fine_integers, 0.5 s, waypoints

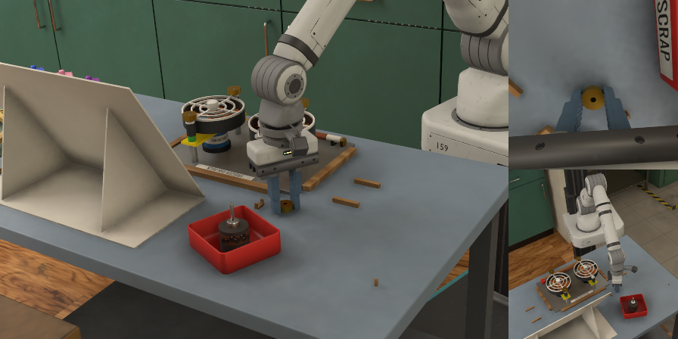R 638 -26 14, 1 0 -100, 94 -34 1, 25. Base. Camera 1481 894 699, -58 -68 -44, -74 67 -7
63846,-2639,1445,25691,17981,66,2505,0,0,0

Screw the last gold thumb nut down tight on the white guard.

60353,-8410,11667,20086,24032,52,0,16,0,0
